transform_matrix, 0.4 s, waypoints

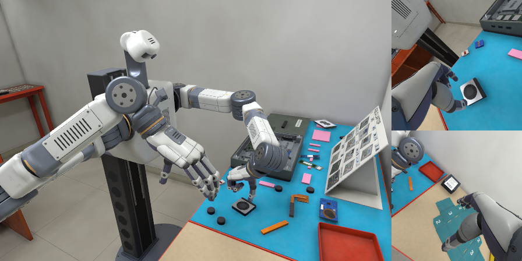R 460 -340 304, 0 0 -100, 99 17 0, 96, tips 15 -12 123, 21 106 124, 4 106 125, -13 107 122, -28 104 102. L 484 -42 71, 0 0 -100, 94 -33 0, 33, tips 15 -14 125, 15 -80 126, 6 -44 74, -10 -40 66, -21 -39 60. Base. Camera 701 -709 628, -46 79 -41, 87 48 -5
right matrix: -0.170 0.985 -0.002 0.460 0.985 0.170 0.000 -0.340 0.000 -0.002 -1.000 0.304; gripper: 0.096; thumb: 0.015 -0.012 0.123; index: 0.021 0.106 0.124; middle: 0.004 0.106 0.125; ring: -0.013 0.107 0.122; little: -0.028 0.104 0.102
left matrix: 0.334 0.943 0.000 0.484 0.943 -0.334 0.002 -0.042 0.002 -0.001 -1.000 0.071; gripper: 0.033; thumb: 0.015 -0.014 0.125; index: 0.015 -0.080 0.126; middle: 0.006 -0.044 0.074; ring: -0.010 -0.040 0.066; little: -0.021 -0.039 0.060
base: 0.000 0.000 0.000

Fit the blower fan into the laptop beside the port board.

left matrix: 0.334 0.943 -0.006 0.488 0.943 -0.334 -0.008 -0.026 -0.010 -0.003 -1.000 0.025; thumb: 0.015 -0.013 0.125; middle: 0.006 -0.044 0.075; ring: -0.010 -0.040 0.067; little: -0.021 -0.040 0.060
